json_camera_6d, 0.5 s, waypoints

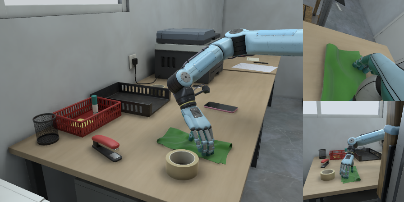R 174 155 925, 3 94 33, 47 28 -84, 95, tips 15 -9 124, 21 100 126, 4 102 125, -13 100 122, -28 100 104. Camera 483, -2 -94 -35
{"arm": {"position": [0.174, 0.155, 0.925], "rotation": [0.885, -0.178, 0.431, 0.465, 0.279, -0.840], "gripper": 0.095, "thumb": [0.015, -0.009, 0.124], "index": [0.021, 0.100, 0.126], "middle": [0.004, 0.102, 0.125], "ring": [-0.013, 0.100, 0.122], "little": [-0.028, 0.100, 0.104]}}

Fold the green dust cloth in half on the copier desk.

{"arm": {"position": [0.174, 0.157, 0.926], "rotation": [0.884, -0.179, 0.432, 0.467, 0.278, -0.840], "gripper": 0.066, "thumb": [0.015, 0.004, 0.126], "index": [0.020, 0.094, 0.127], "middle": [0.004, 0.095, 0.125], "ring": [-0.013, 0.094, 0.122], "little": [-0.028, 0.095, 0.107]}}
